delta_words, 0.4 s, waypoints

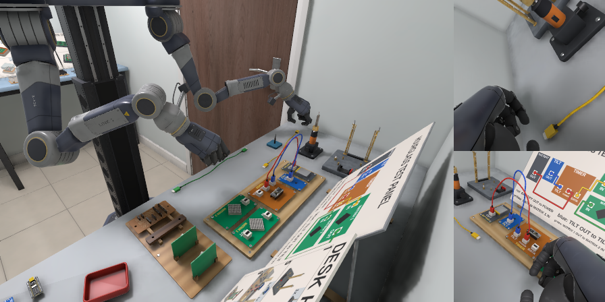R -36 379 576, 15 92 36, 92 0 -39, 10, tips 17 29 106, 17 65 108, 6 43 74, -10 40 66, -22 39 59. L 327 452 968, 19 94 29, -84 0 55, 13, tips 18 -27 107, 18 -66 108, 6 -43 74, -10 -41 66, -21 -39 60. Base. Camera 491, 1 53 85, 100 -1 0

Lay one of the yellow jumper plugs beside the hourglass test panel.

R right 0 open 1i500500500m500500500r500500500l500500500 L left 2 down 27 near 6 cw 2 close 6t500496499i501505499m501500499r500500500l500500499 B500500500
